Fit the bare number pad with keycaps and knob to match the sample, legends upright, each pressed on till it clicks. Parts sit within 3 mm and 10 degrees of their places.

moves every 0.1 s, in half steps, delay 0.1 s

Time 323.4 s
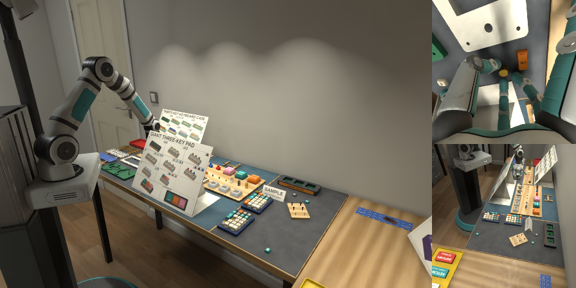C520 R413654581501600494595497468027t500478647i613463629m513518647r487517647l391465633e379514527

hold
Rt500504500m498497500r502497500
Rt500505500m497496500r503496500
Rt500505500m497496500
Rt500505500m497496500r504495500
Rt500505500m497496500r503496500
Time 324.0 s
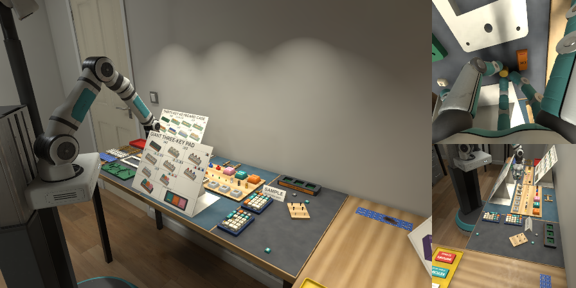C520 R413654581501600494595497468018t500484647i613463629m510514647r490514647l391465633e379514527

Rt500503499i498501502m498498499r502498499l497499497
Ri496501504m499498498r501498498l498499498
Ri495502505m499498498l499500499
hold
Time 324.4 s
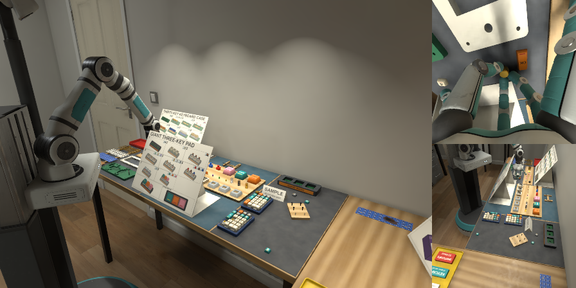C520 R413654581501600494595497468015t500485647i610464632m509512646r491512646l392465633e379514527

Ri499500501l499500499
hold
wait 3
R499496498
R499492498
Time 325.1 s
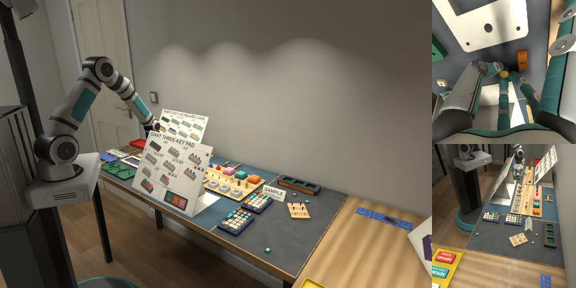C520 R413654581501600494595497468015t500485647i609464633m509512646r491512646l394466635e379514527

R499484498m499499500r501500500
R496476497
R496466497
R499460498
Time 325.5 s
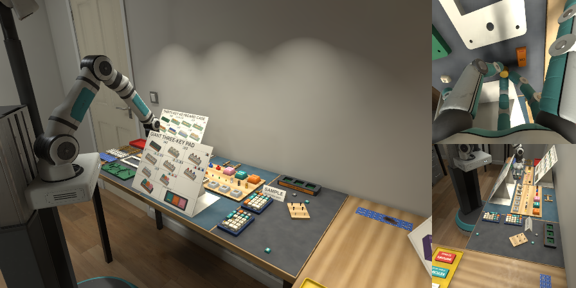C520 R412649581501600494595497467015t500485647i609464633m509513647r491513647l394466635e378512524

R499472498
R499488498
hold
hold
R501486502
